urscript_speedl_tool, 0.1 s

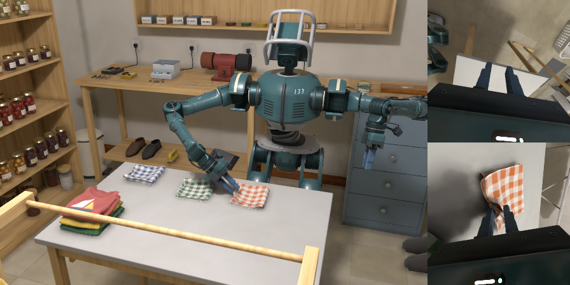R 64 831 1389, 71 66 -25, 63 -75 -20, 20. L 531 673 1269, -16 96 -22, -12 -24 -96, 29. Base. Camera 1661, -1 41 91, 100 2 0

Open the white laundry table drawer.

speedl(in_tool([0.003, -0.034, -0.068, 0.31, -0.03, -0.05]), a=5) # right
rq_move(208) # right
speedl(in_tool([0.000, 0.000, 0.000, 0.00, 0.00, 0.00]), a=5) # left
rq_move(188) # left
set_base([0.000, 0.000, 0.00])
